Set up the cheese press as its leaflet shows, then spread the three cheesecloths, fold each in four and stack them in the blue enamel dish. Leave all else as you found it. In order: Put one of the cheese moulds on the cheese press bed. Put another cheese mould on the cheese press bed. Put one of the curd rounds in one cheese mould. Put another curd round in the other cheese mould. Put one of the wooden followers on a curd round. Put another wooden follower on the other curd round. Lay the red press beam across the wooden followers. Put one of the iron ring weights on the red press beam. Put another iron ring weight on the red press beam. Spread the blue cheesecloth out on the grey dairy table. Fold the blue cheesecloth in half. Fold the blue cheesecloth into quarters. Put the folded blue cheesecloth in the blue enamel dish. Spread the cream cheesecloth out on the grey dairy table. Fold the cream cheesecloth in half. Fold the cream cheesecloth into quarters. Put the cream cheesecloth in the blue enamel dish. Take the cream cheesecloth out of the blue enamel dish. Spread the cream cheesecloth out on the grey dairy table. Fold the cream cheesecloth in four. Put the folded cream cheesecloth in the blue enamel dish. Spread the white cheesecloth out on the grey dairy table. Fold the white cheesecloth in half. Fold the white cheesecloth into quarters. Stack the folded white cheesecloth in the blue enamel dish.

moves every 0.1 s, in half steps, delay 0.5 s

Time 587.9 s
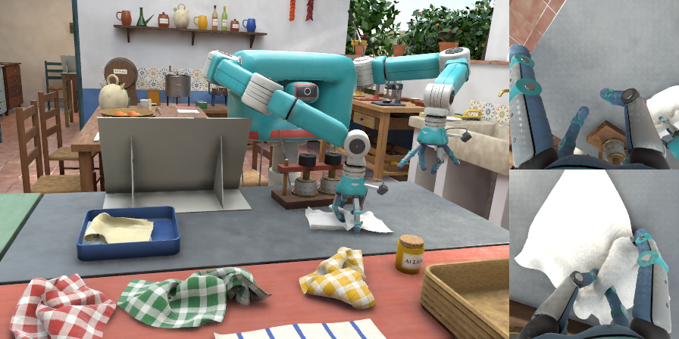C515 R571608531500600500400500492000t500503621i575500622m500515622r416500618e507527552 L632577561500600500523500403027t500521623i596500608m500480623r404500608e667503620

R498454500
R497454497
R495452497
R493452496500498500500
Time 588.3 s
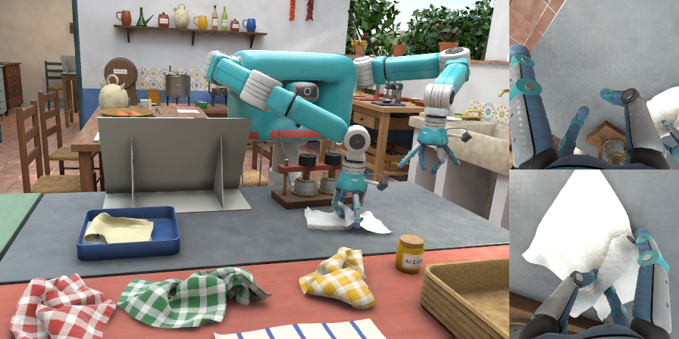C515 R570603531500600500400500492000t500503621i575500622m500515622r416500618e505523550 L632578561500600500523500403027t500521623i596500608m500480623r404500608e667502620

R491454496500496500500
R491454496500494500500
R489454495500492500500
R487456495500494500500
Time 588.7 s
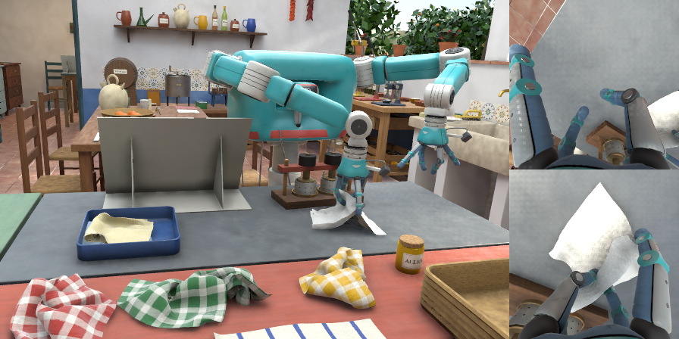C515 R570593530500600500400500491000t500503621i575500622m500515622r416500618e503517549 L632578561500600500523500403027t500521623i596500608m500480623r404500608e667502620

R487456495500494500500
R485458494500494500500
R479458493500496502500
R473462491500496500500
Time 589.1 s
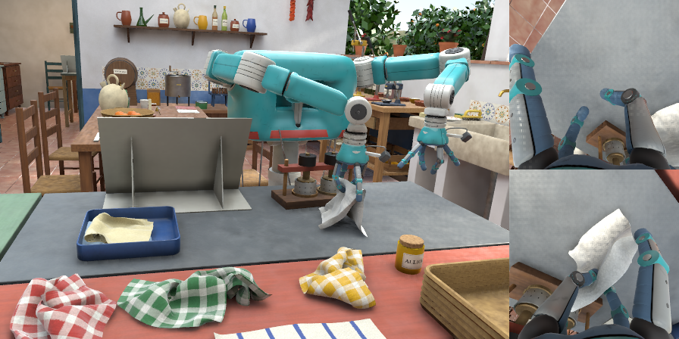C515 R568584529500600500401500487000t500503621i575500622m500515622r416500618e500512547 L632578561500600500523500403027t500521623i596500608m500480623r404500608e667502620

R469468490500494500500
R465476491m500463469
R461482490
R457486489500498500500e465484493
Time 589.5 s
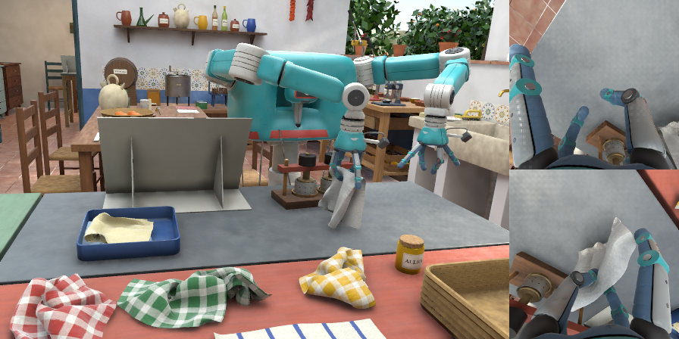C515 R564575527500600500401500483000t500503621i575500622m500515622r416500618e496507546 L632578561500600500523500403027t500521623i596500608m500480623r404500608e667502620

R457492489
R457494489500498500500
R457496489
R455494489
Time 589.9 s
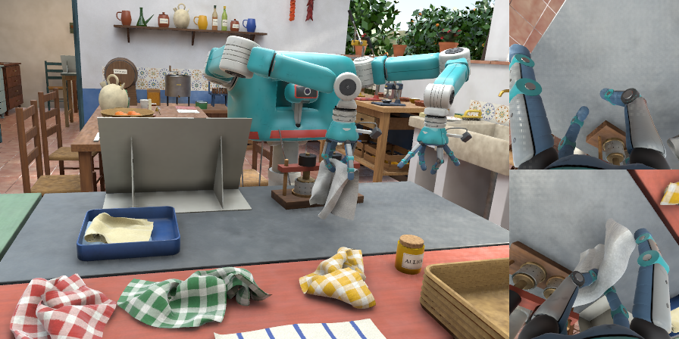C515 R557570525500600500402500480000t500503621i575500622m500515622r416500618e489503545 L632578561500600500523500403027t500521623i596500608m500480623r404500608e667503620

R455494489
R457494489500498500500
R457496489
R457496489
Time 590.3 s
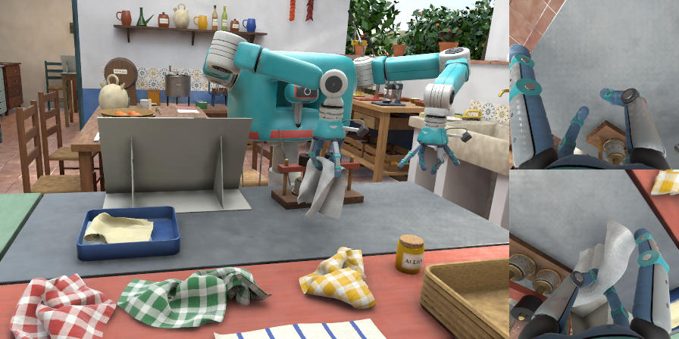C515 R548569522500600500402500479000t500503621i575500622m500515622r416500618e480501544 L632578561500600500523500403027t500521623i596500608m500480623r404500608e667503620

R457496489500498500500
R461494492
R465494493
R473496493
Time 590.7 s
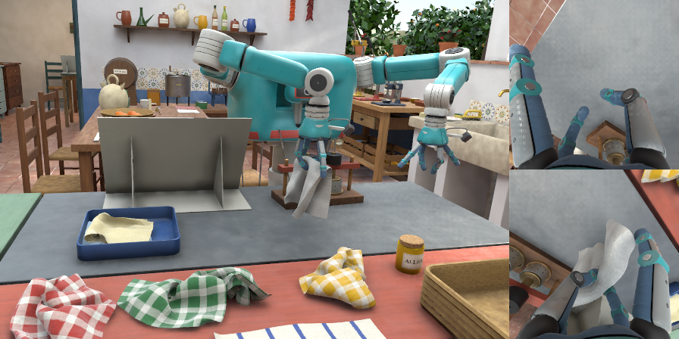C515 R539568519500600500402500478000t500503621i575500622m500515622r416500618e472500543 L632578561500600500523500403027t500521623i596500608m500480623r404500608e667503620

R481496495
R490496500
hold
hold
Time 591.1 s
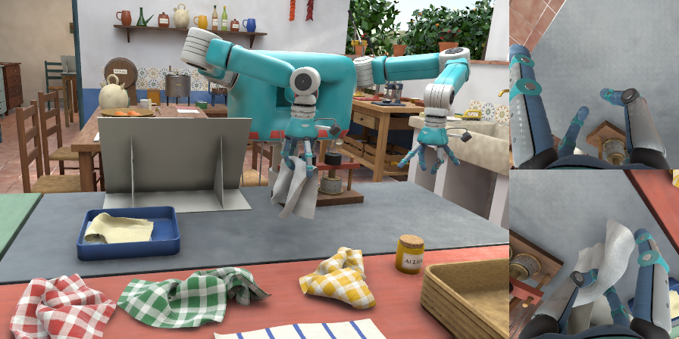C515 R530568517500600500403500477000t500503621i575500622m500515622r416500618e464500544 L632578561500600500523500403027t500521623i596500608m500480623r404500608e667503620

hold
hold
hold
hold
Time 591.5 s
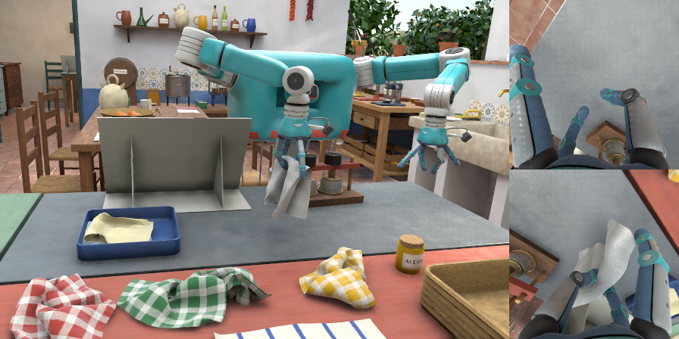C515 R528568516500600500403500477000t500503621i575500622m500515622r416500618e462500544 L632578561500600500523500403027t500521623i596500608m500480623r404500608e667503620

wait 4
R494504501501500496500
R490514500502500492500
R484524498503500486500
R480528497504500483500
R478532497504500483500
R476532496504500483500
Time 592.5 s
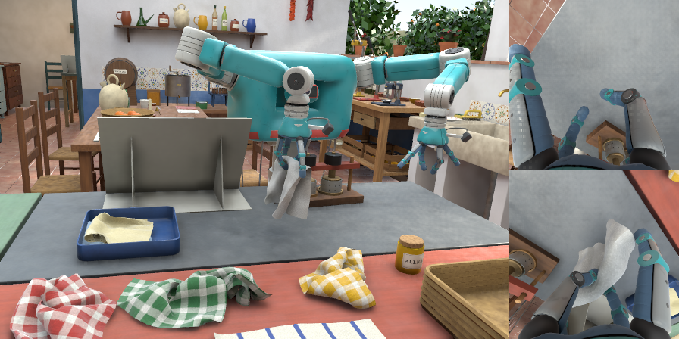C515 R528568516501600500403501477000t500503621i575500622m500515622r416500618e461500544 L632578561500600500523500403027t500521623i596500608m500480623r404500608e667503620

R476530496504500483500
R476528496504500484500
R474528496504500484500
R475528494504500484500
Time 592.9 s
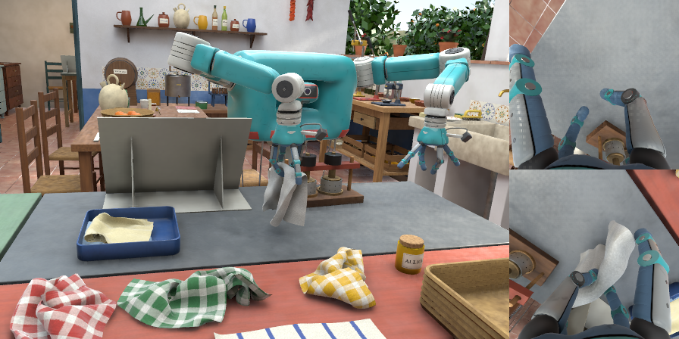C515 R524574515511599503403511477000t500503621i575500622m500515622r416500618e454505545 L632578561500600500523500403027t500521623i596500608m500480623r404500608e667503620

R473526493503500486500
R472526495503500488500
R472526495503500488500
R470526495501500488500
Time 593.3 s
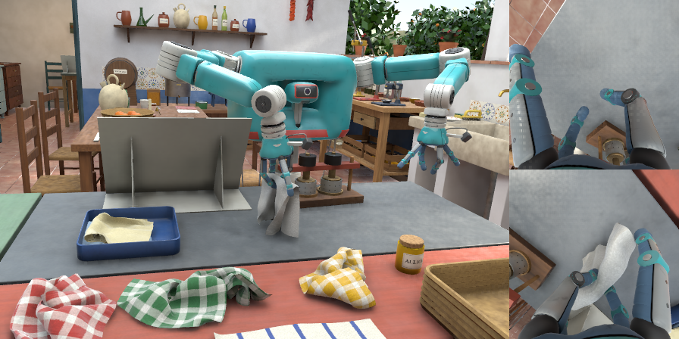C515 R520581514523597506405524478000t500503622i575500622m500515622r416500618e446511547 L632578561500600500523500403027t500521623i596500608m500480623r404500608e667503620

R471524493501500486500
R468522494503500488500
R467518494502500490500
R465514493502500492500
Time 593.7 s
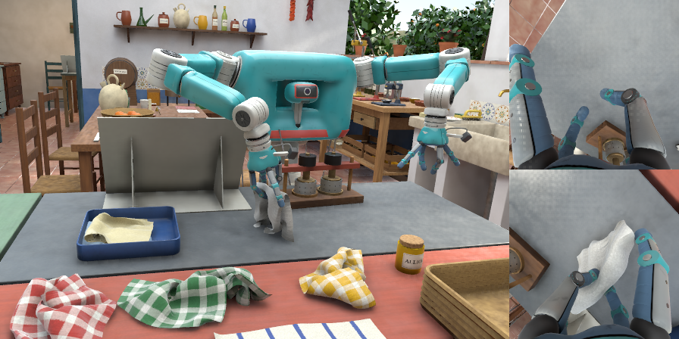C515 R514587513532594508408533478000t500503622i575500622m500515622r416500618e440516549 L632578561500600500523500403027t500521623i596500608m500480623r404500608e667503620

R463508493501500494500e484506508
R463504491501500494500e483498510
R463502491e485502509
R461500492501500496500
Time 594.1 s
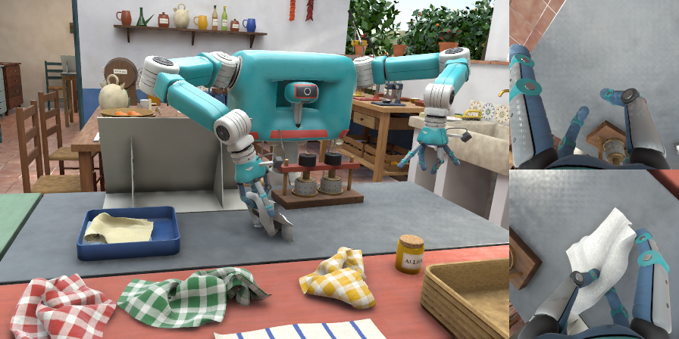C515 R508593511541591510412542479000t500502622i575500622m500515622r416500618e434520552 L632578561500600500523500403027t500521623i596500608m500480623r404500608e667503620

R461500492501500496500
R461500492501500496500
R465498491
R468498494500500498500
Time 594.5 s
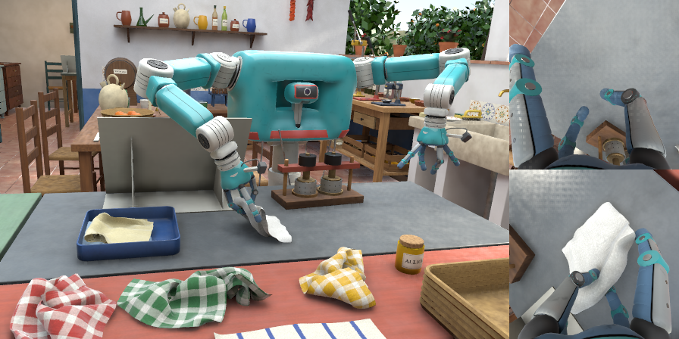C515 R500595509545589511414546479000t500502622i575500622m500515622r416500618e431521554 L632577561500600500523500403027t500521623i596500608m500480623r404500608e667502620

R474500496500500498500
R482500498500500498500
R490498500
hold
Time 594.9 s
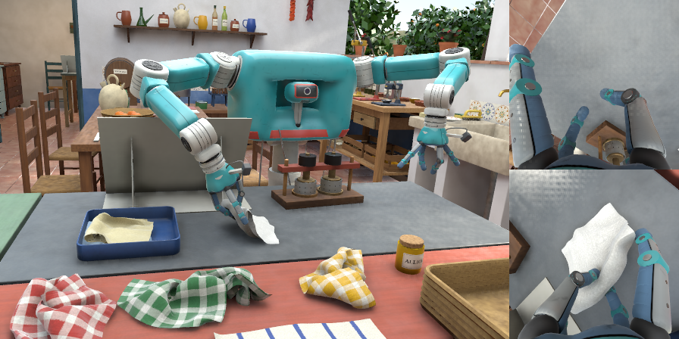C515 R492596507547587511415549480000t500502622i575500622m500515622r416500618e427522556 L632578561500600500523500403027t500521623i596500608m500480623r404500608e667502620

hold
hold
R492494500
R482490498500500502500
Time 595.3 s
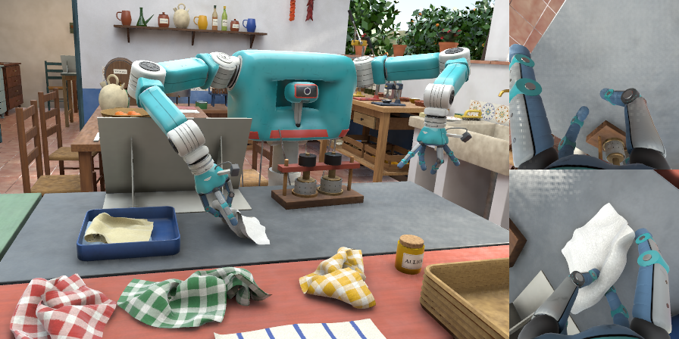C515 R487596506549587512416550480000t500502622i575500622m500515622r416500618e426523557 L632578561500600500523500403027t500521623i596500608m500480623r404500608e667502620

R472486495
R467482494499500504500
R463482493
R463482493499500504500
R460484494499500504500
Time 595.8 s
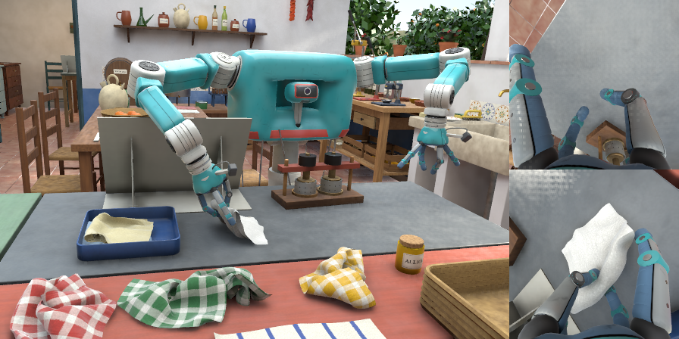C515 R485595505548587512415549480000t500502622i575500622m500515622r416500618e425522558 L632578561500600500523500403027t500521623i596500608m500480623r404500608e667502620

R460484494499500504500
R460488494499500504500
R461488492499500506500
R463490493499500506500
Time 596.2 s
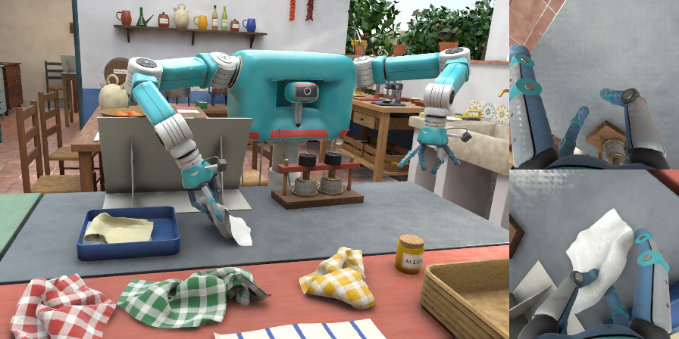C515 R478592504546588511414547480000t500502622i575500622m500515622r416500618e423520559 L632578561500600500523500403027t500521623i596500608m500480623r404500608e667502620

R462492495499500506500
R460494494499500506500
R458494494499500506500
R458494494499500506500
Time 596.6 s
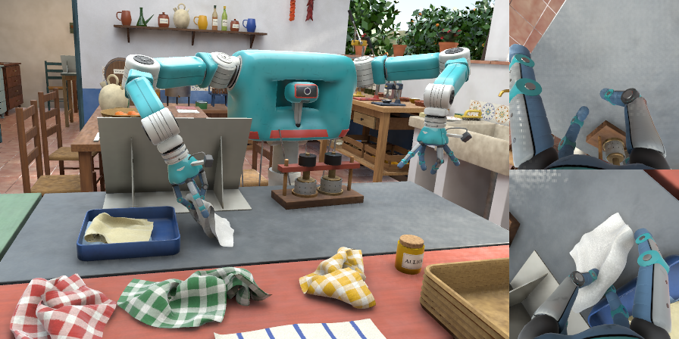C515 R469590502543590511413544479000t500502622i575500622m500515622r416500618e421518561 L632578561500600500523500403027t500521623i596500608m500480623r404500608e667502620

R461496492499500506500
R461498492498500508500
R462500495498500510500
R462502495498500510500
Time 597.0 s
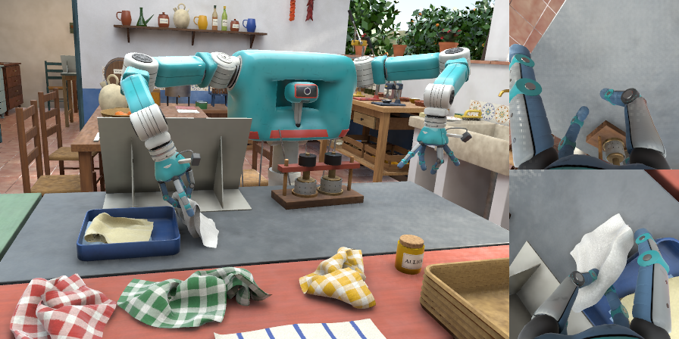C515 R460589500539592510411540479000t500502622i575500622m500515622r416500618e420518562 L632578561500600500523500403027t500521623i596500608m500480623r404500608e667502620

R460502494497500512500
R460504494497498512500
R461504492497498512500
R465504493498500510500
